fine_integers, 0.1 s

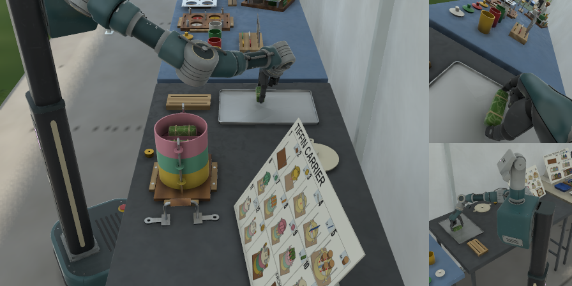R 583 -237 37, -16 9 -98, 50 87 0, 47, tips 15 4 125, 15 89 125, 6 44 67, -10 40 60, -21 41 54. Base. Camera -255 -1462 867, 38 72 -58, 88 -48 -1
58302,-23709,3731,-7670,-28624,-674,4727,1477,422,12470,1524,8946,12531,623,4353,6713,-975,3981,6000,-2096,4051,5433,0,0,0

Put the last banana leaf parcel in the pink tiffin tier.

57879,-24021,5939,-8311,-28495,-637,3243,1501,1401,12505,1571,8090,12603,623,4353,6413,-975,4081,5700,-2096,4051,5233,-15,0,0
